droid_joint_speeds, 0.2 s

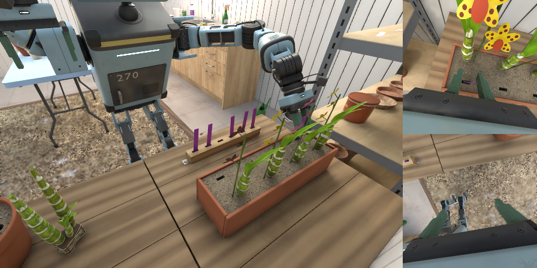R joints 29 130 35 123 140 -90 47, 325 -285 354, 0 0 -100, 0 -100 0, 110. L joints 130 43 -108 74 -101 50 -143, 738 333 138, 59 -1 -81, -2 -100 -1, 32. Torso joints 362. Base. Camera 980 -227 501, -67 43 -60, 54 84 0

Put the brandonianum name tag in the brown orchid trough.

[0.01, 0.00, 0.00, 0.01, 0.00, 0.00, 0.01, 0.00, 0.11, 0.19, -0.02, 0.38, -0.12, 0.09, 0.20, 0.71, 0.000, 0.000, 0.000, 0.00]
